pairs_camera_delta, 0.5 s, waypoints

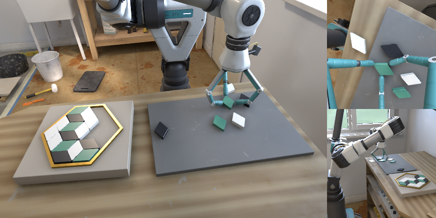R 202 -9 724, 5 77 63, 0 63 -77, 45, tips 0 -29 168, 25 15 168, -25 14 168. Base. Camera 458, -5 -77 -63

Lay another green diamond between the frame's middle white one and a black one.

position x=+0 y=+0 z=+0 grip=-24 thumb thumb_x=+0 thumb_y=+9 thumb_z=-3 index index_x=-10 index_y=-5 index_z=-3 middle middle_x=+9 middle_y=-6 middle_z=-3 | base forward=+0 left=+0 turn_left=+0.0
